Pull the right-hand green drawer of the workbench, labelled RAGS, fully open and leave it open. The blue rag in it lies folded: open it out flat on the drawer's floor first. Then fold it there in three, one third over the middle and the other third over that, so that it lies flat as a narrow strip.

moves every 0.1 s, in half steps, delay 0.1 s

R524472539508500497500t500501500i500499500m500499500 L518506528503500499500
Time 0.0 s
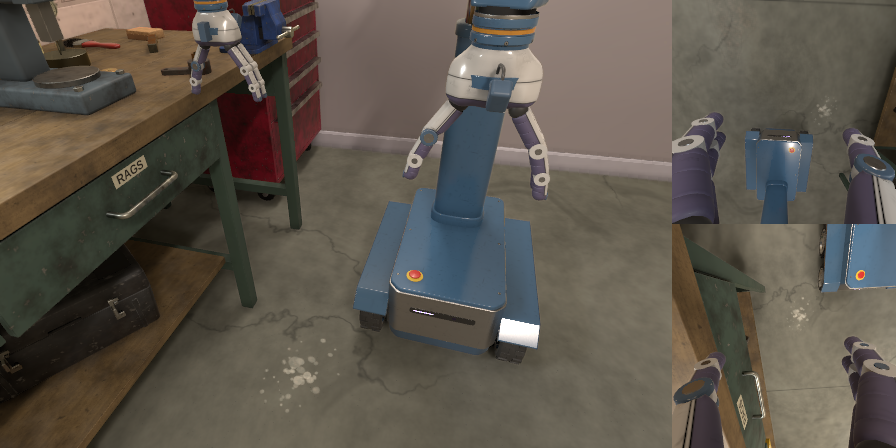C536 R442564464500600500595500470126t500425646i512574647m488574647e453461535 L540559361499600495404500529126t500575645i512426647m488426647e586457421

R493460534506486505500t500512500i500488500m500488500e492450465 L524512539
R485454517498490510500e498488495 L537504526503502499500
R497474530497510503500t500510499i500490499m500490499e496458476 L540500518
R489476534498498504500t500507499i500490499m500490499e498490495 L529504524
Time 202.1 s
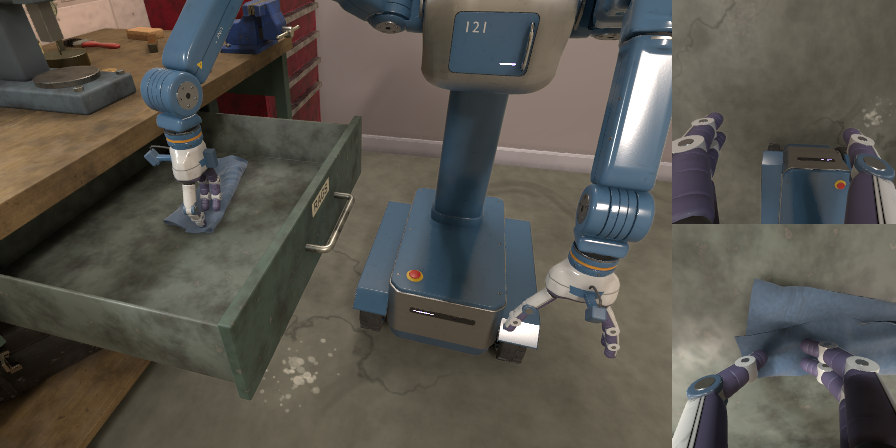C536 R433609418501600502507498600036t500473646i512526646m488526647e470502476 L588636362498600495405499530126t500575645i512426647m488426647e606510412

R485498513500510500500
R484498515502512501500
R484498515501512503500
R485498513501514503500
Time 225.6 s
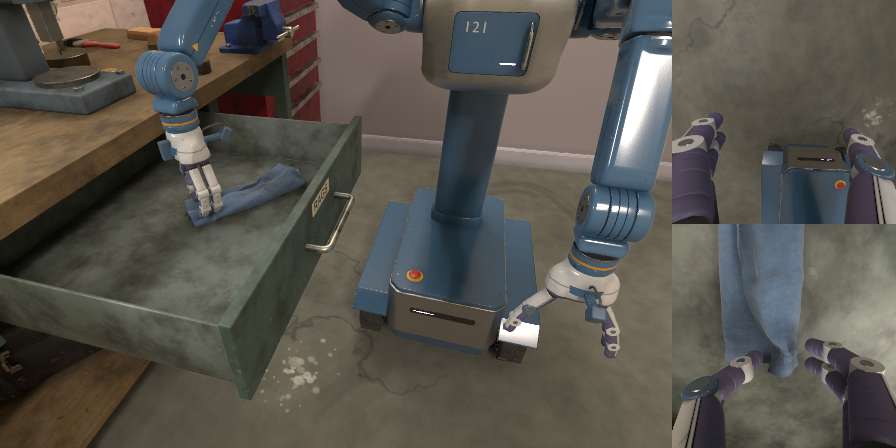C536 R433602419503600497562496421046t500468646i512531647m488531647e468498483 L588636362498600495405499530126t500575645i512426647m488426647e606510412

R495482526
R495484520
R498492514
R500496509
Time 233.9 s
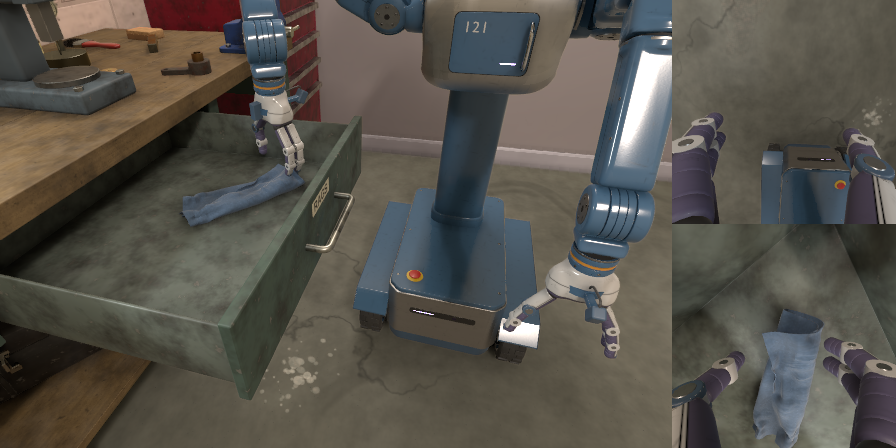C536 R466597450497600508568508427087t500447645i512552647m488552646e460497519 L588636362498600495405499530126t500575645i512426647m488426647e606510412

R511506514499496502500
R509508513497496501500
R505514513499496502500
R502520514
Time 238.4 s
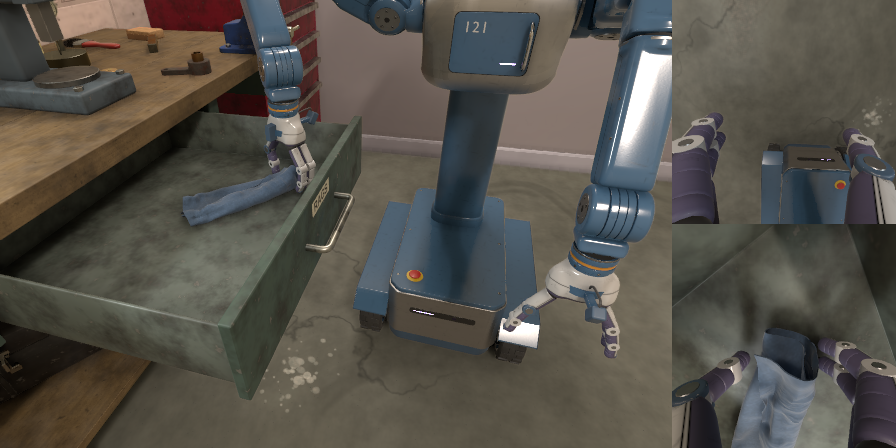C536 R471608451497600504572505431077t500452645i512547647m488547646e459499513 L588636362498600495405499530126t500575645i512426647m488426647e606510412

R506496507
R506496507
R506498507498498499500
R504498506
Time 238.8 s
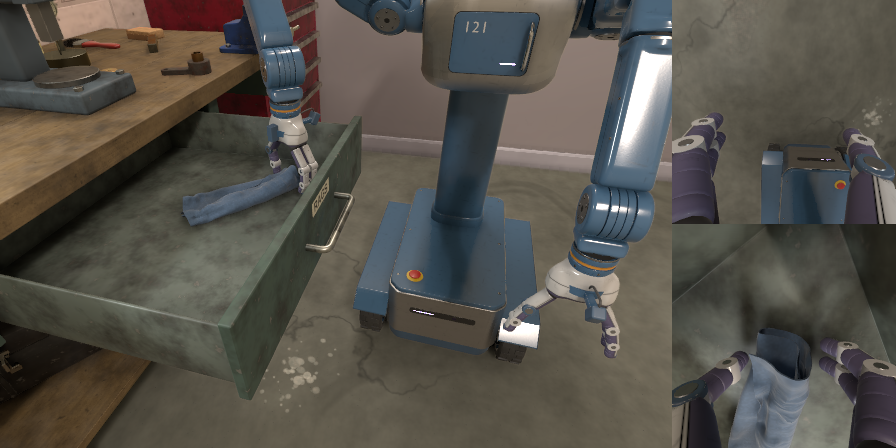C536 R472608449497600504572505431078t500452645i512547647m488547646e461496510 L588636362498600495405499530126t500575645i512426647m488426647e606510412

R504498506
R504496506
hold
hold
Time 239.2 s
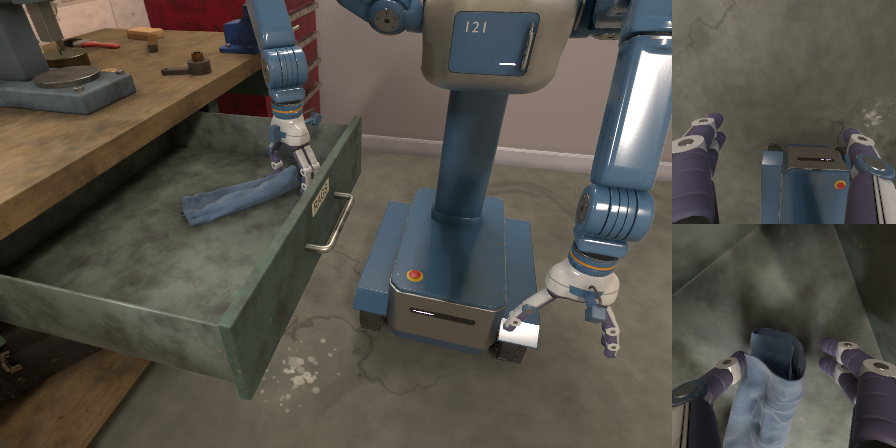C536 R473608448497600503572504431078t500452645i512547647m488547646e462494508 L588636362498600495405499530126t500575645i512426647m488426647e606510412

hold
R498484514t500504500i500496500m500496500
R498468514t500508500i500495500m500494500
R497460516t500504500i500496500m500496500
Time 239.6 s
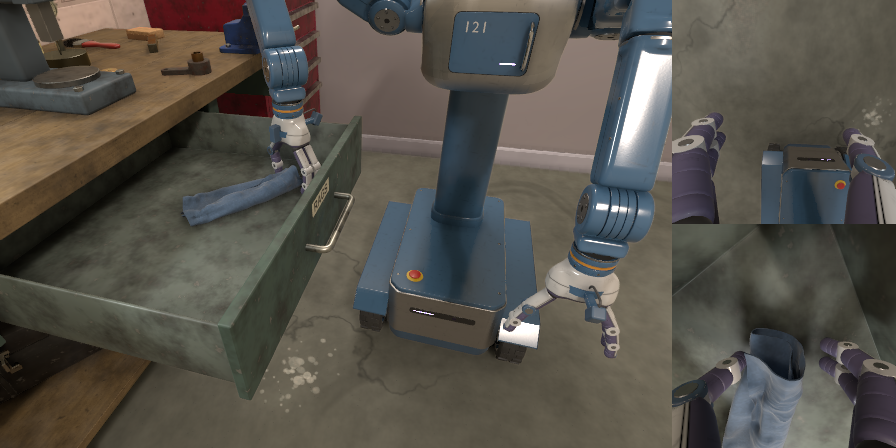C536 R474607448497600503572504431077t500452645i512547647m488547646e462494509 L588636362498600495405499530126t500575645i512426647m488426647e606510412

R497460516t500509500i500493500m500492500
R497462516t500499500i500499500m500500501
R497466516503500499500i500501500m500501500
R498478514m500503500
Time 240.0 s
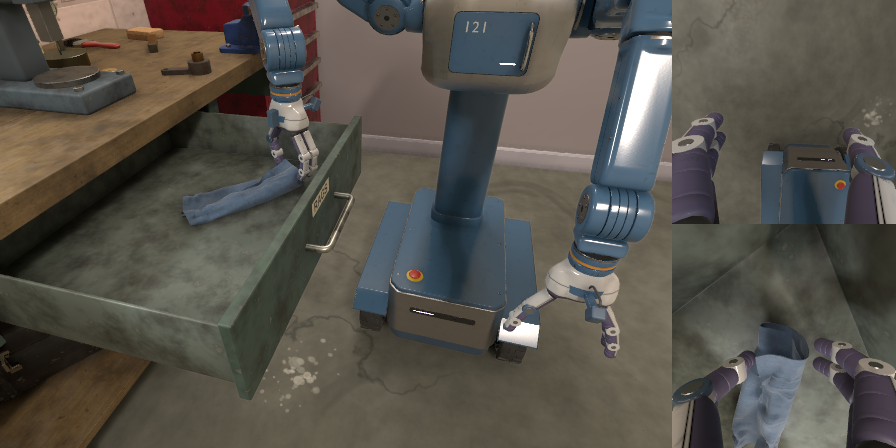C536 R473600449497600502572504431063t500460645i512541647m488540647e461495516 L588636362498600495405499530126t500575645i512426647m488426647e606510412

hold
hold
hold
hold
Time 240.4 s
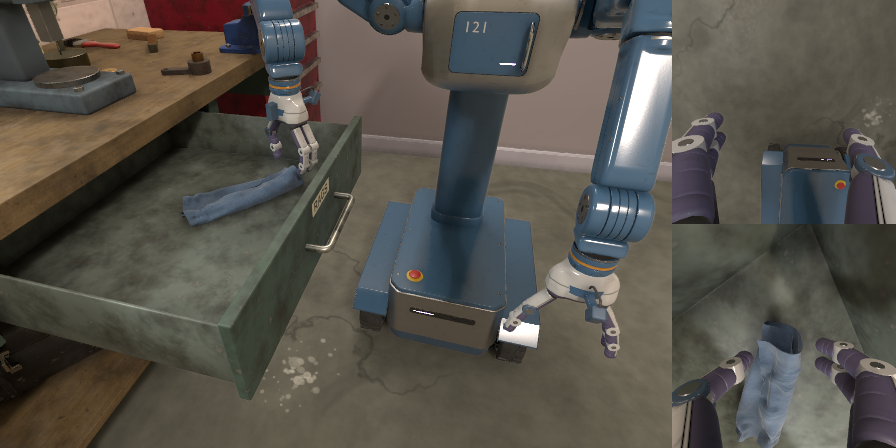C536 R473597449497600503572504431069t500457645i512543647m488543647e462494517 L588636362498600495405499530126t500575645i512426647m488426647e606510412

R492498516502500492500t500506500i500494500m500494500
R486498520503500484500t500512500i500488500m500488500
R483498523504502478500t500512500i500488500m500488500
R482496525505502476500t500512500i500488500m500488500
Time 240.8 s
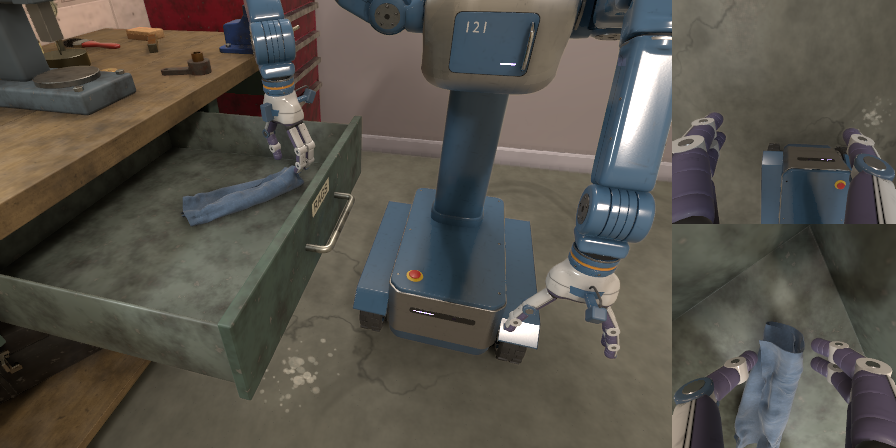C536 R471597450507600505572498431050t500466645i512533647m488533647e458501522 L588636362498600495405499530126t500575645i512426647m488426647e606510412

R482496525505500476500t500512500i500488500m500488500
R484496526505500476500t500512500i500487500m500488500
R484496526505500476500t500512500i500487500m500488500
R484494526506502477500m500491500
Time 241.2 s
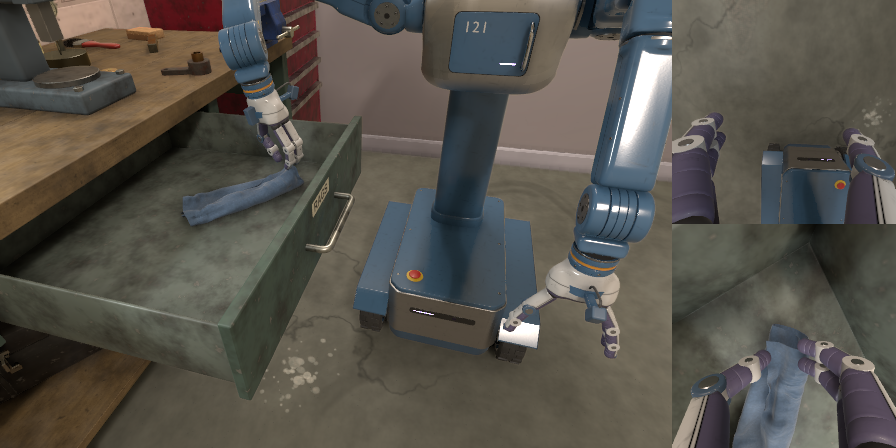C536 R468597451524597507571487431021t500481645i512519647m488520647e455510526 L588636362498600495405499530126t500575645i512426647m488426647e606510412

R486496526506502478500t500509497i500493498m500493498
R489496524504500482500t500504500i500495500m500495500
R493496521502500490500t500508497i500492497m500493497
Rt500517492i500485494m500485494
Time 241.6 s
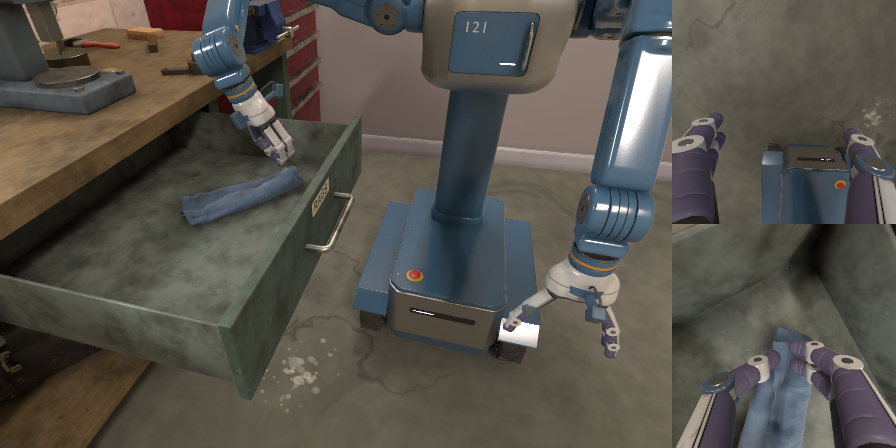C536 R466597453535593509569481430007t500488644i512512646m488513646e455511525 L588636362498600495405499530126t500575645i512426647m488426647e606510412

Rt500502499i500497499m500497499
R503494517t500505498i500495499m500495499
Rt500492504i500506503m500506503
Rt500493504m500505503
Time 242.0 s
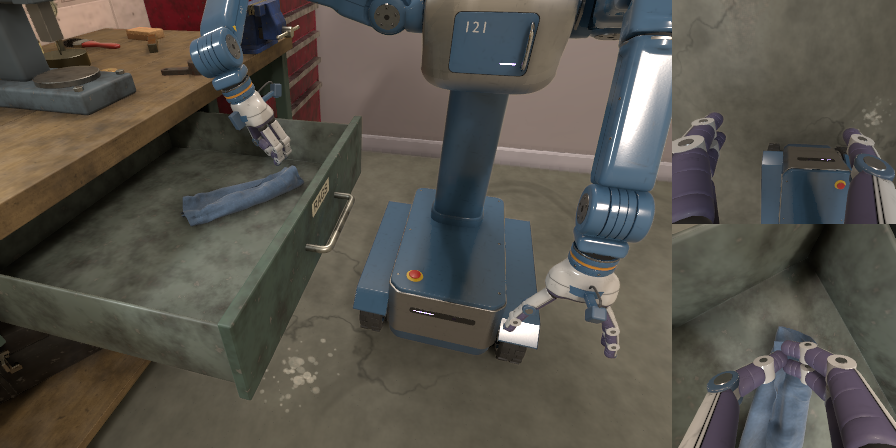C536 R466597453536593510569481430000t500495641i512505644m488505644e455511525 L588636362498600495405499530126t500575645i512426647m488426647e606510412

hold
hold
hold
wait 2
R501504518494504493500
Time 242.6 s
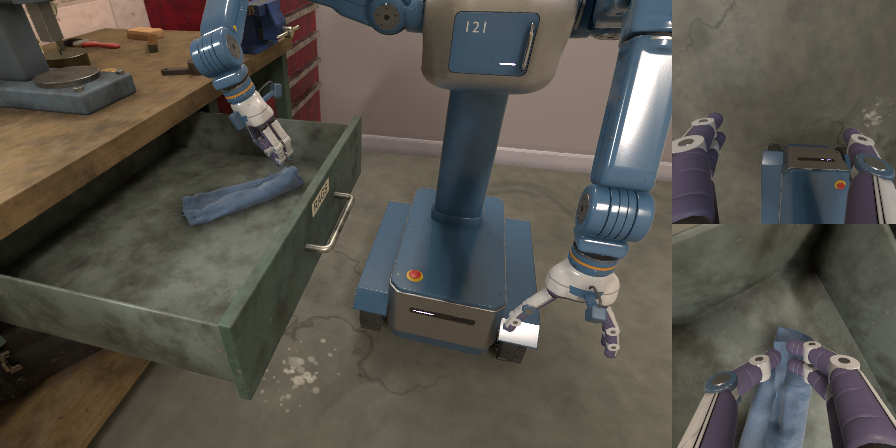C536 R466597453535593510569481430005t500488645i512510646m488510647e455510525 L588636362498600495405499530126t500575645i512426647m488426647e606510412

R501514516489508486500
R501520516488512483500
R501520518490510484500
R503518517492508488500
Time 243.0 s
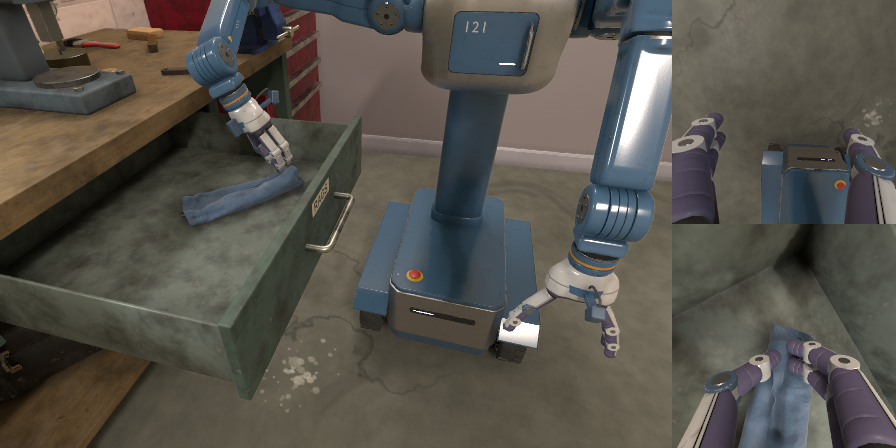C536 R466601452544590501563470428005t500488645i512510646m488510647e453520529 L588636362498600495405499530126t500575645i512426647m488426647e606510412

R505516518494504493500
R507514519496502498500
R508512517498502499500
R508510517498502499500
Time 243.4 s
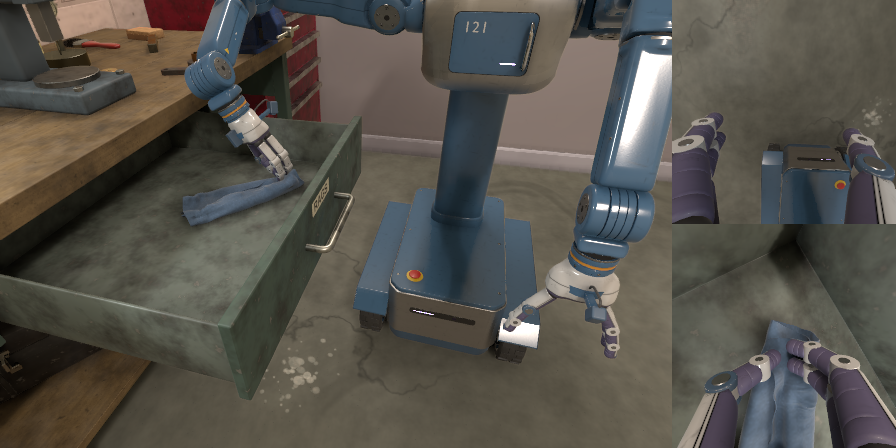C536 R466606450548588497559465427005t500488645i512510646m488510647e453523529 L588636362498600495405499530126t500575645i512426647m488426647e606510412

R509508515
R506502516
hold
R504496520
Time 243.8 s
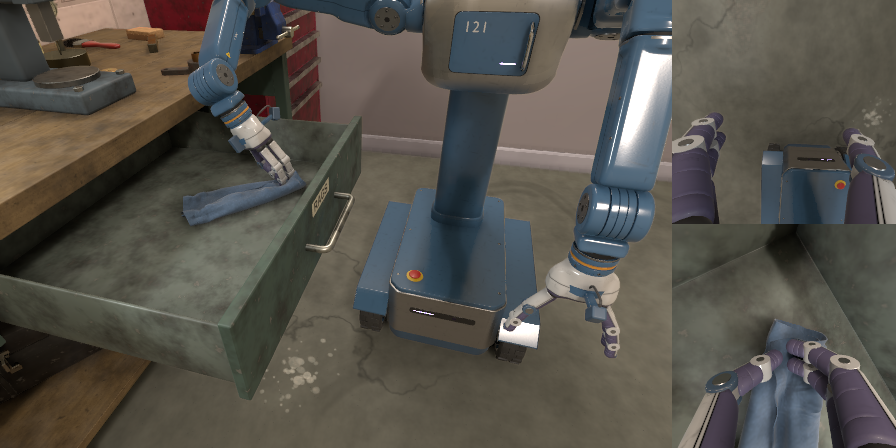C536 R467609450548588496559465427003t500490644i512510646m488511647e453519526 L588636362498600495405499530126t500575645i512426647m488426647e606510412

Rt500497501
Rt500496502
R504494520500500500500t500489502i500506500m500506500
R507494519500500504500t500474502i500518500m500518500
R508494517500498509500t500462500i500525500m500525500
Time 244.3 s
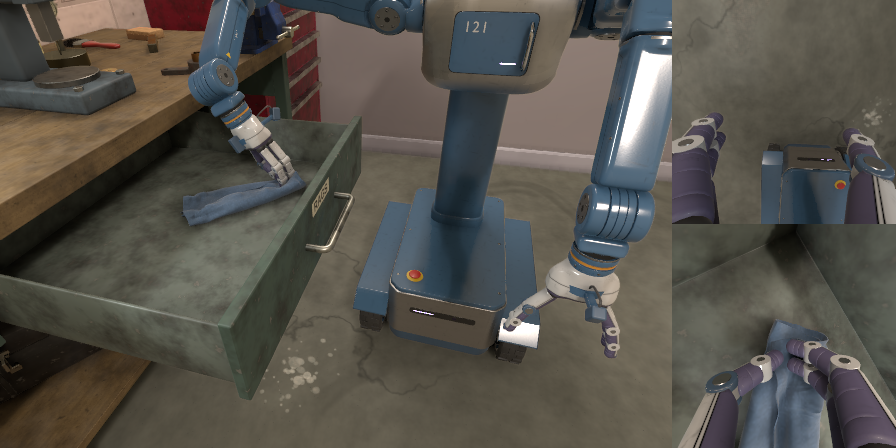C536 R467609450547588496559465427007t500489644i512513646m488513647e453519526 L588636362498600495405499530126t500575645i512426647m488426647e606510412

R510496518501498512500t500460499
R508500517500498513500t500464499
R508504517499498513500t500470500
R508506517499498511500t500476500
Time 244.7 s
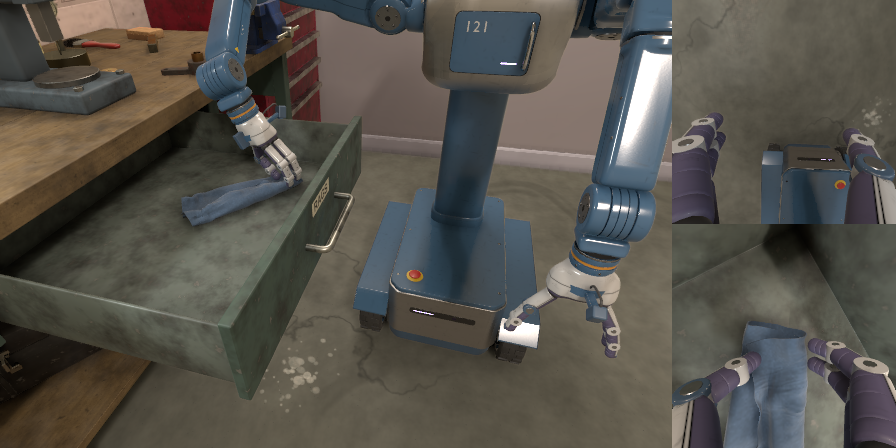C536 R468607449538592497563472428057t500461642i512536647m488536647e453517526 L588636362498600495405499530126t500575645i512426647m488426647e606510412

R508506517498498510500t500480501
R508508517498498510500t500484502
R508508517498498508500t500489503
R509508515498498508500t500493503
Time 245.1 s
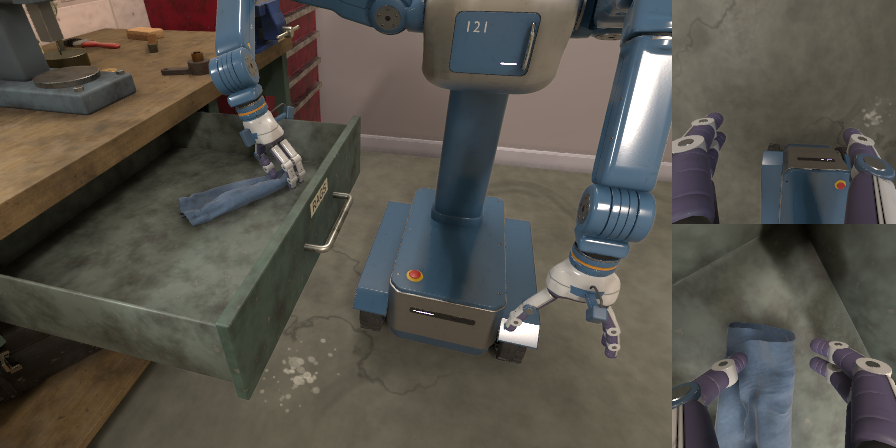C536 R469607448530596498566478428068t500451643i512537646m488536647e454514524 L588636362498600495405499530126t500575645i512426647m488426647e606510412

R509508513497498507500t500497503
R508510512497498507500t500500502
R508510512497498507500t500504502
R508508510497498507500t500507502
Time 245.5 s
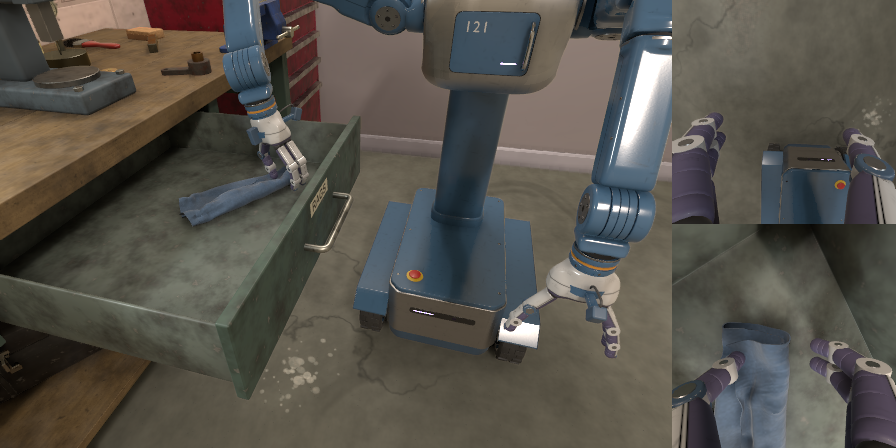C536 R470608447519598499569486429071t500448646i512537646m488537647e456506519 L588636362498600495405499530126t500575645i512426647m488426647e606510412

R509508509495498506500t500510501
R509508509494498508500t500512501
R509506509496498509500t500512500
R507506508498498508500t500511500
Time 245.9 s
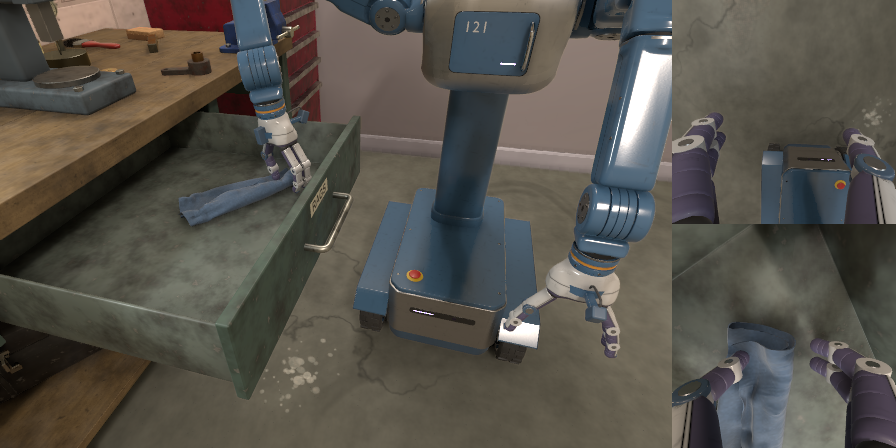C536 R471608447510599499571492430064t500456647i512537646m488537647e458502515 L588636362498600495405499530126t500575645i512426647m488426647e606510412

R508506506498498508500t500509499
R507504508497500507500t500507499
R507502510
R501500512498500499500
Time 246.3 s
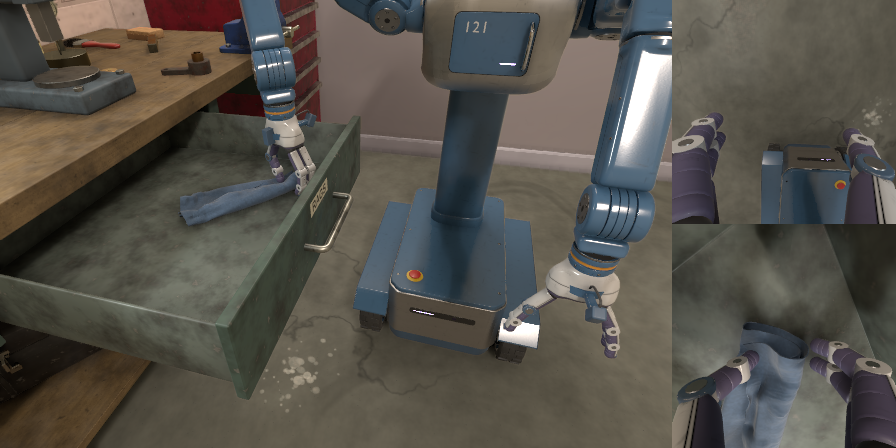C536 R473609446503600498572497430054t500465645i512537646m488537647e460497511 L588636362498600495405499530126t500575645i512426647m488426647e606510412

Rt500501500
hold
R500498513t500501500i500498500m500498500
R499482513
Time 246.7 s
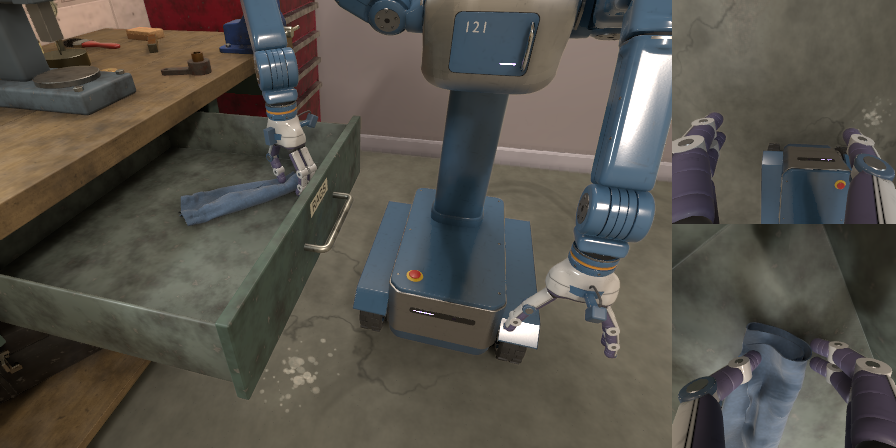C536 R473609445503600498572496431053t500466645i512536646m488536647e460497511 L588636362498600495405499530126t500575645i512426647m488426647e606510412

R499464513
R499454513t500499500
R500458515t500498500
R500472515
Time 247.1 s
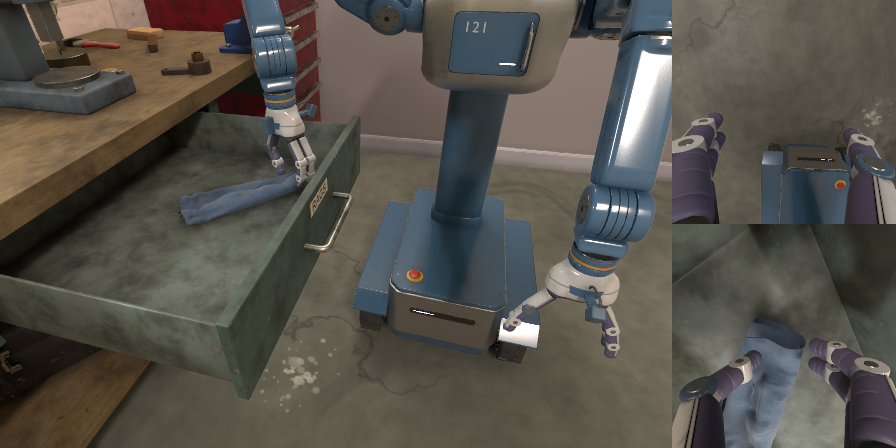C536 R473602445503600497572496431051t500466645i512535647m488535647e460497515 L588636362498600495405499530126t500575645i512426647m488426647e606510412

Rt500498500
hold
hold
R498498514
hold
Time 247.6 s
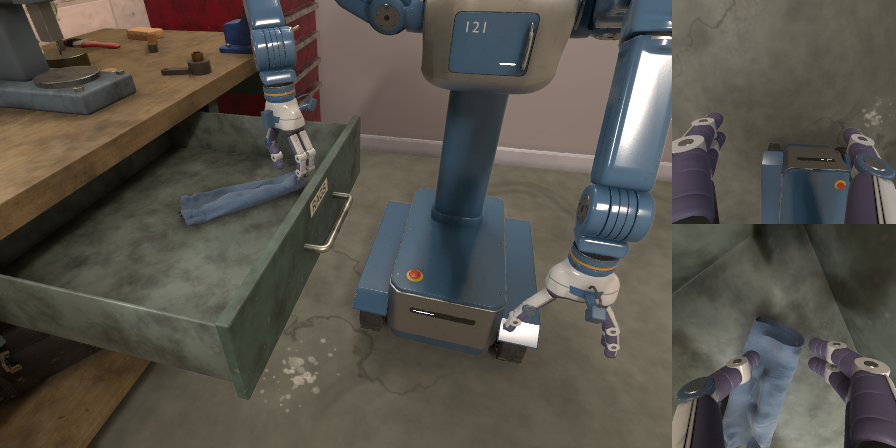C536 R473600445504600498572496431053t500464645i512535647m488535647e460497517 L588636362498600495405499530126t500575645i512426647m488426647e606510412

R498498514
R498498514
hold
R498498514
hold
R498498514500498500500t500506500i500494500m500494500
R490498517500492500500t500512500i500488500m500488500
R482498520501482498500t500512500i500488500m500488500
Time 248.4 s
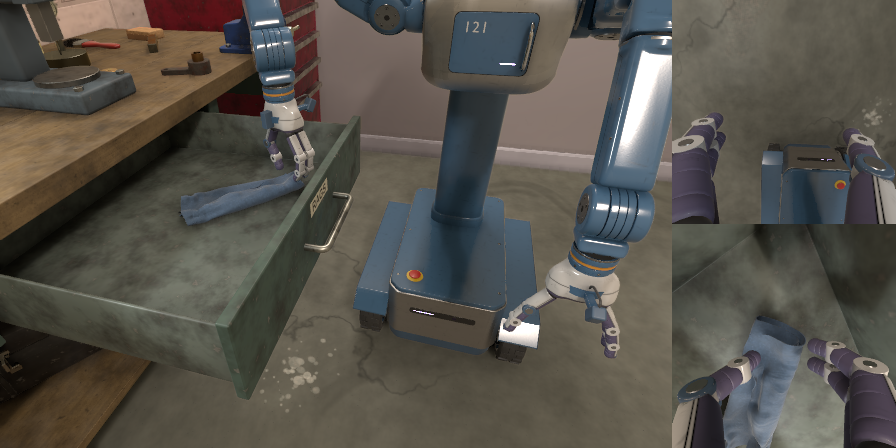C536 R472600446503600498574496433043t500470645i512530647m488530647e459499518 L588636362498600495405499530126t500575645i512426647m488426647e606510412

R477498522501478498500t500512500i500488500m500487500
R476498524501476498500t500502500i500499500m500499500
R473496525500474500500t500509497i500493498m500492498
R473496525501474498500t500504500i500495500m500494500
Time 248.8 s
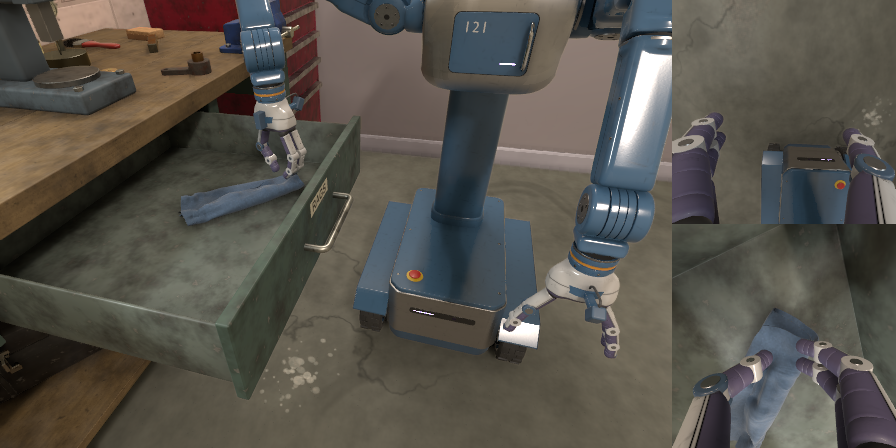C536 R467601447505600498584495446024t500480645i512521646m488520647e456507524 L588636362498600496405499530126t500575645i512426647m488426647e606510412

R475498526501474498500i500496500m500495500
R475498526501474498500t500501502i500497501
R477496527500476500500t500510496i500492497m500491497
R479496528500480500500t500501500i500499500m500499500
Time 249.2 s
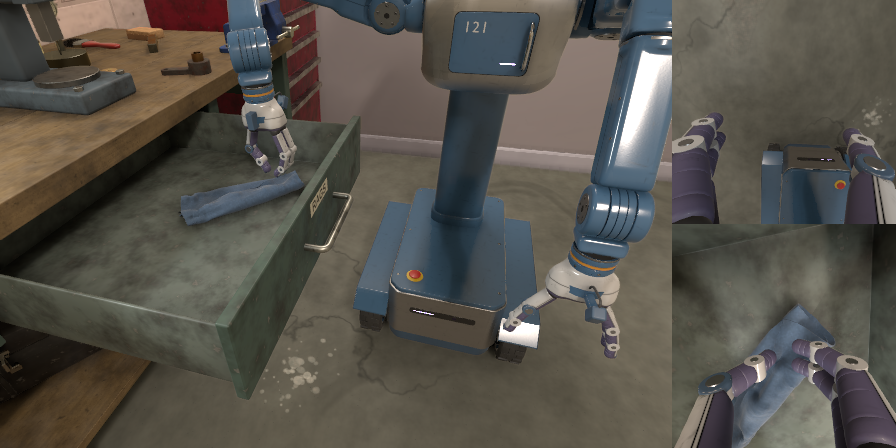C536 R463601448506600499592494461015t500484645i512516646m488515646e455512527 L588636362498600495405499530126t500575645i512426647m488426647e606510412

R488496525501488498500i500501501
hold
hold
hold
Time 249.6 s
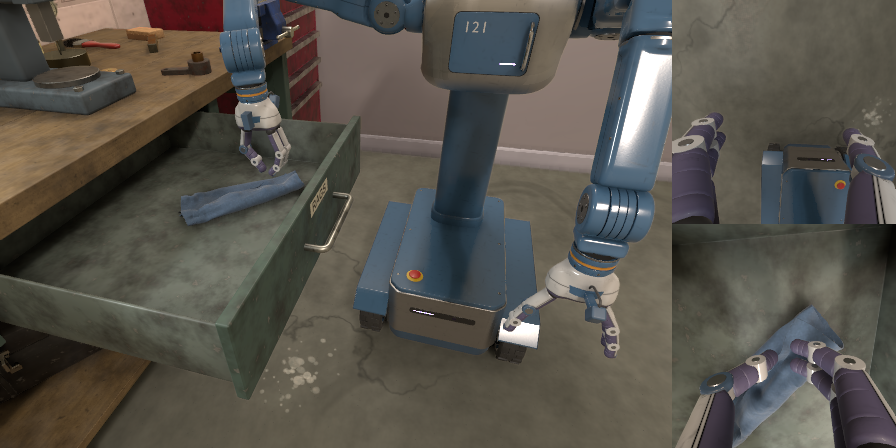C536 R461601449506600500594494468013t500485645i512515647m488514646e454516529 L588636362498600495405499530126t500575645i512426647m488426647e606510412

R501496522500500500500m500501500
hold
hold
hold
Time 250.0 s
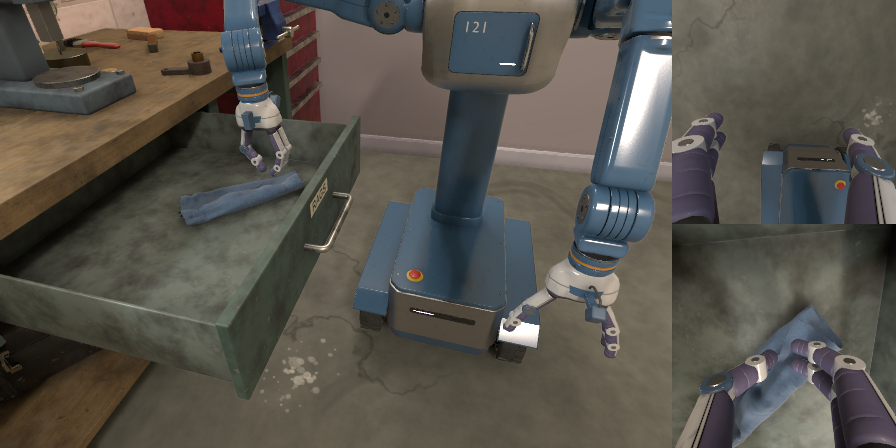C536 R461601449506600500594494468014t500484645i512515647m488515646e454516529 L588636362498600495405499530126t500575645i512426647m488426647e606510412

hold
hold
hold
R500494524
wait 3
R500506520
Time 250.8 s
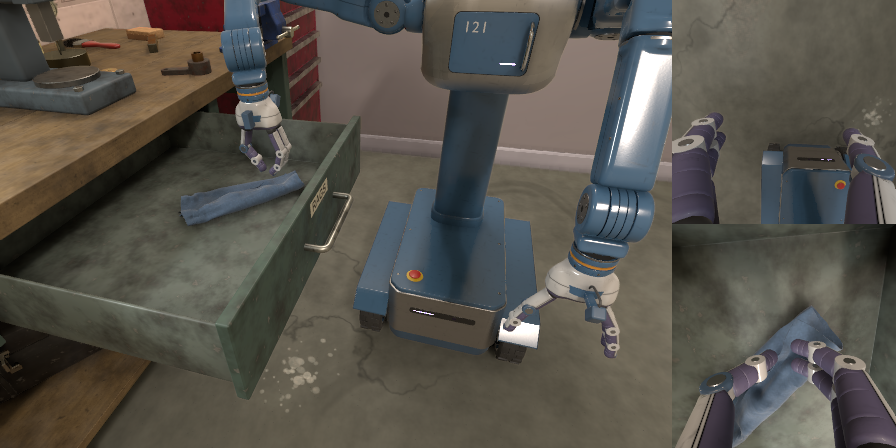C536 R461601449506600500594494468014t500484645i512515647m488515646e454517530 L588636362498600495405499530126t500575645i512426647m488426647e606510412

R499514522
R499518522
R502516521
R500516520
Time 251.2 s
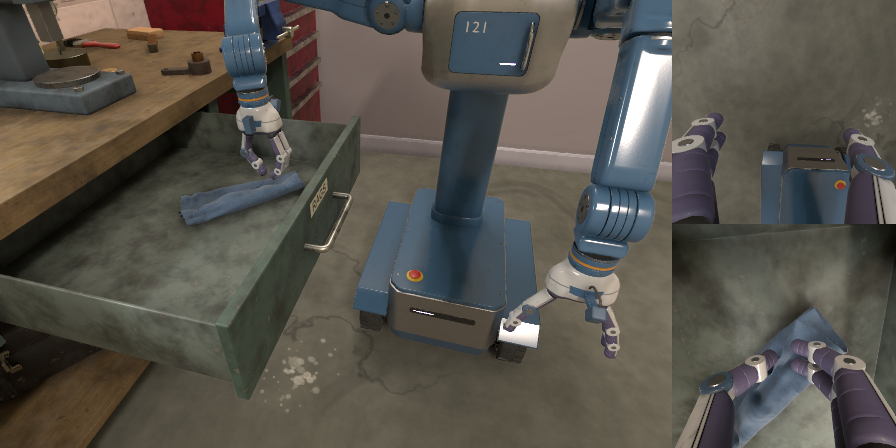C536 R461604449506600500594494468014t500484645i512515647m488515646e454515528 L588636362498600495405499530126t500575645i512426647m488426647e606510412

R500516520
R500516520
R500516520
hold
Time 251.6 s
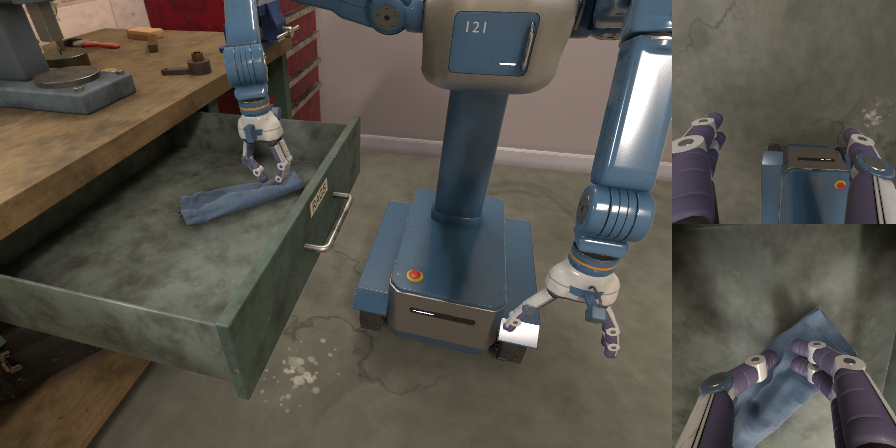C536 R461609449506600500594494468014t500484645i512515647m488515646e454514525 L588636362498600495405499530126t500575645i512426647m488426647e606510412

hold
hold
Rt500498501i500499500
R502500519t500491501i500506499m500507500
R503500517t500481501i500516499m500516500
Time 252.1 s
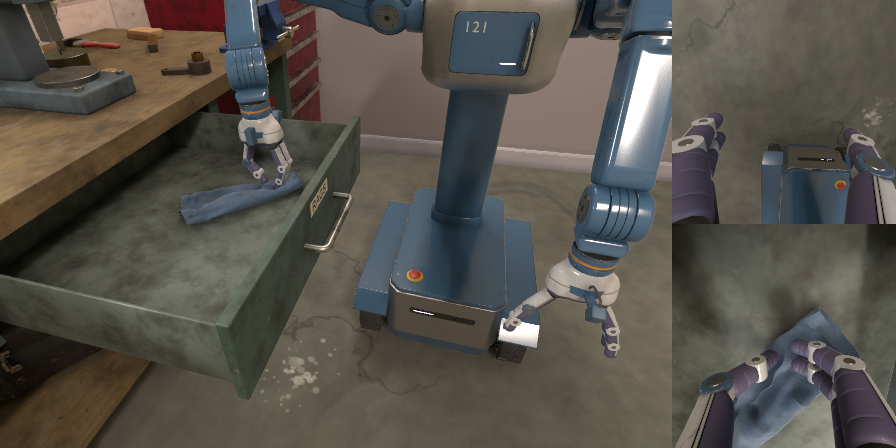C536 R461609449506600499594494468013t500485645i512515647m488515646e454514525 L588636362498600495405499530126t500575645i512426647m488426647e606510412

R505500518500500500500t500479501i500518500m500518500
R506500516t500480501i500511501m500515500
R506500516500500500500t500486500i500502500m500503500
R506502516t500494501i500499500
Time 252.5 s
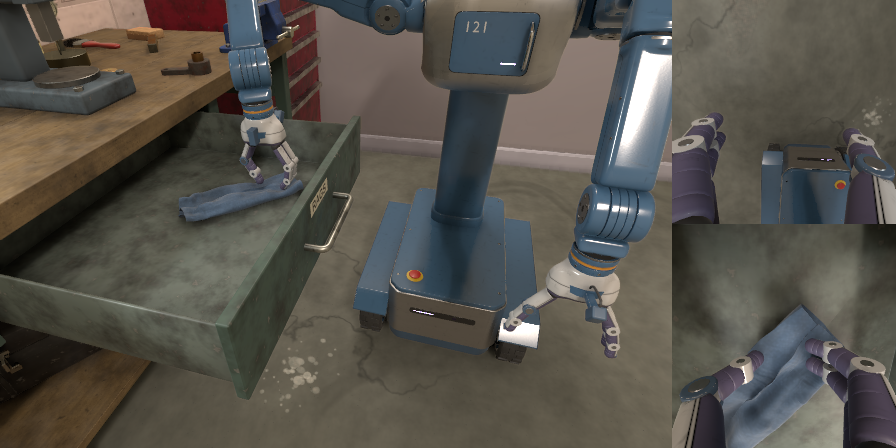C536 R462609449504600499595496468049t500465645i512531647m488533646e454511523 L588636362498600495405499530126t500575645i512426647m488426647e606510412

R506500516t500511499i500493499m500491499
R508500517501500498500t500525494i500485496m500483496
R509500515500500500500t500535488i500477493m500476493
R507498514502500501500t500525490
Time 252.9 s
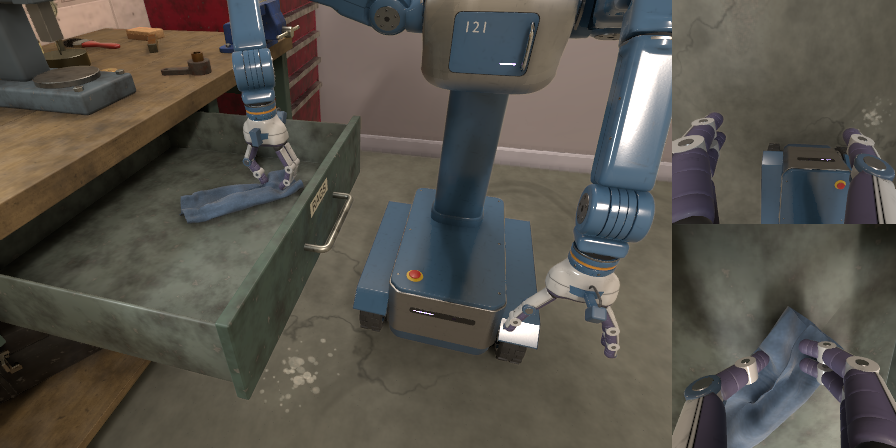C536 R463610448504600499595496468012t500487639i512516643m488517643e455509521 L588636362498600495405499530126t500575645i512426647m488426647e606510412

R507496514t500510498i500491498m500490498
Rt500498505i500498502m500498502
Rt500494506i500502503m500502503
hold
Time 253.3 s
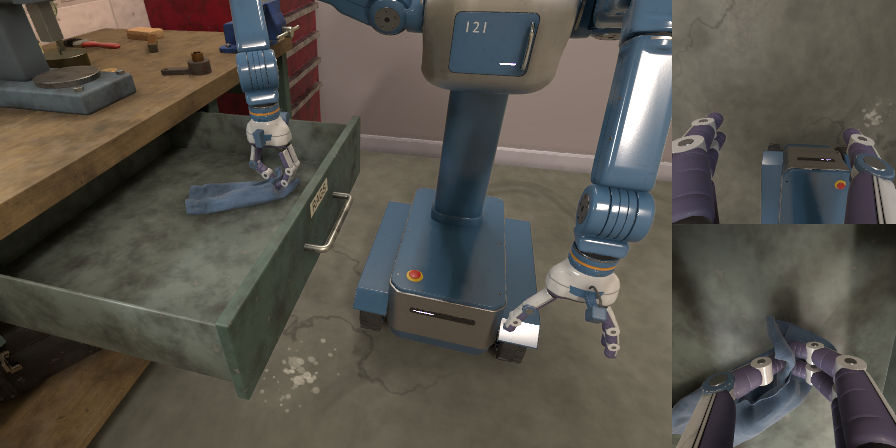C536 R464610448503600500595497468001t500492641i512511643m488511643e456507519 L588636362498600495405499530126t500575645i512426647m488426647e606510412

Rt500496503i500502502m500502502
Rt500497502i500502502m500502502
Rt500497502
Rm500502501
R499496517t500497501i500503501m500503501
R496492518t500492501i500507501m500507501
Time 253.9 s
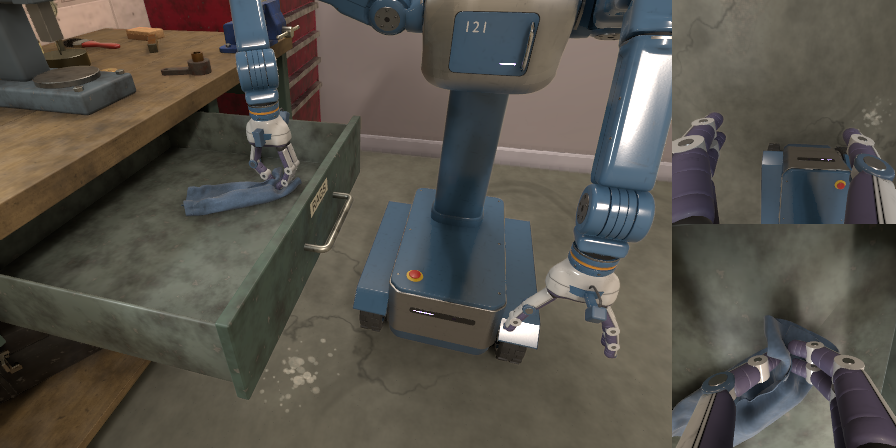C536 R464609448503600500595497468007t500488644i512512645m488513645e456507519 L588636362498600495405499530126t500575645i512426647m488426647e606510412

R493492519t500487501i500512501m500511501
R493492521t500488501i500512501m500511501
R493494521
R493496521m500504500
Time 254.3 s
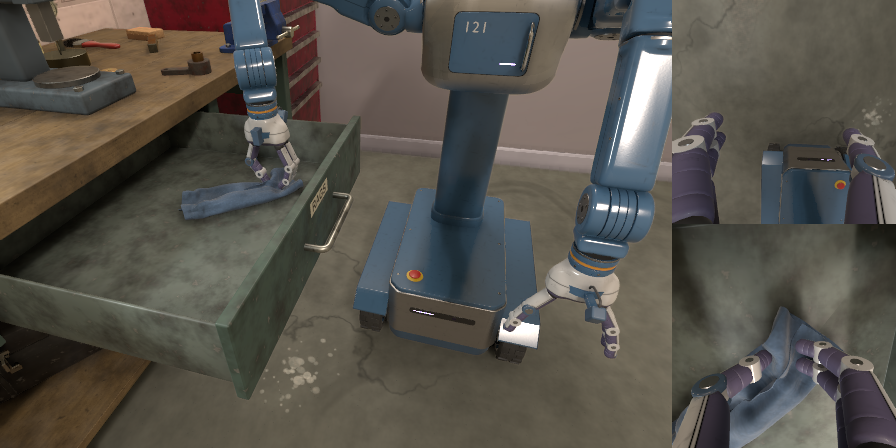C536 R463609449504600500595497468031t500475645i512524646m488523647e455510522 L588636362498600495405499530126t500575645i512426647m488426647e606510412

R490496522
R490494522501502498500t500499500
R492494523
R492496523
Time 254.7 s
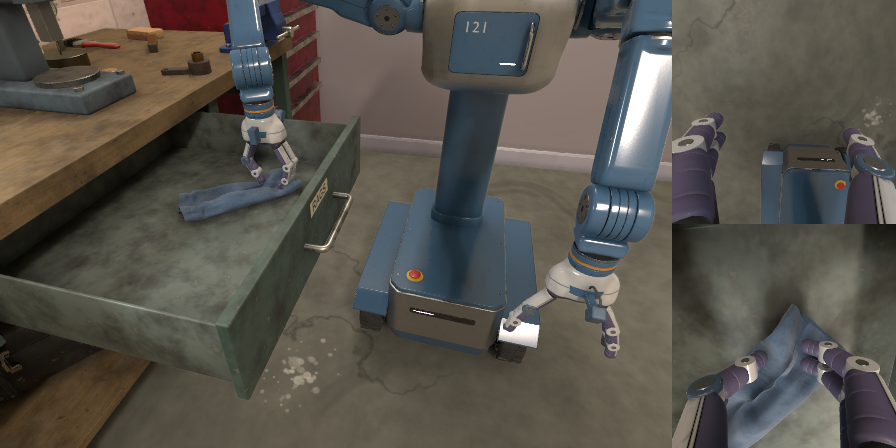C536 R461609449504600500594496467036t500473645i512526647m488526646e454512524 L588636362498600495405499530126t500575645i512426647m488426647e606510412

R494496522
hold
hold
R500478520t500494500i500506500m500506500
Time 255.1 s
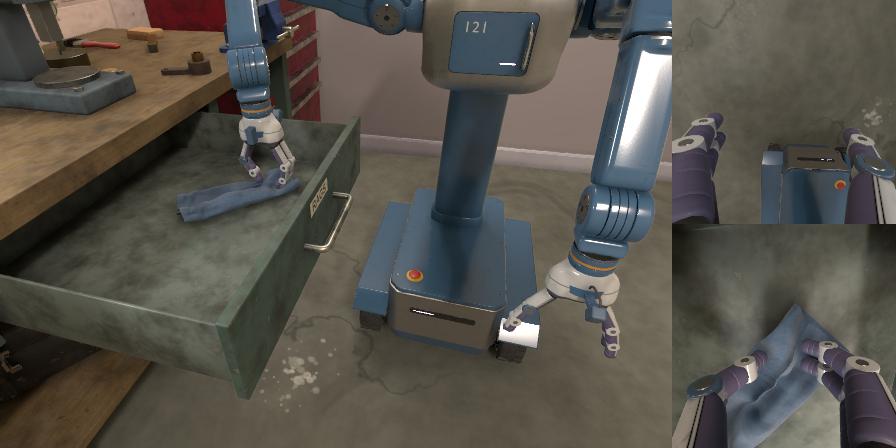C536 R460609450504600500594496467036t500473645i512526647m488526646e454515526 L588636362498600495405499530126t500575645i512426647m488426647e606510412

R499464522t500483500i500517500m500517500
R497454521
R494450517
R486442507502500501500
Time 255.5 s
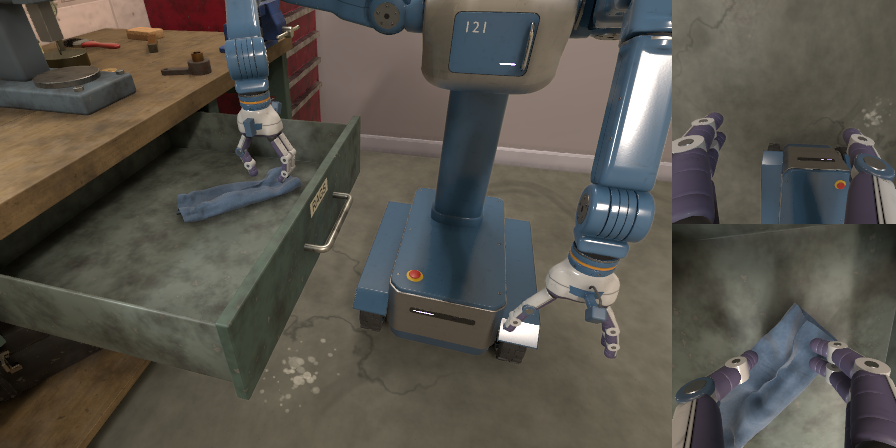C536 R460603450504600500594496467062t500460646i512539647m488539647e454517529 L588636362498600495405499530126t500575645i512426647m488426647e606510412

R477434498504500502500
R472430489504500502500
R471432487504500502500
R475444488503500503500
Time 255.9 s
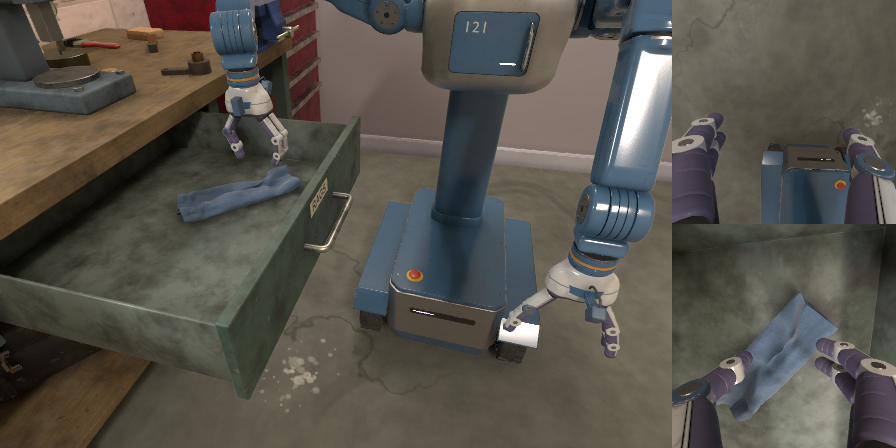C536 R456591446503600502594498467069t500456645i512543647m488543646e458503524 L588636362498600495405499530126t500575645i512426647m488426647e606510412

R481456493
R488474501502500501500
hold
hold
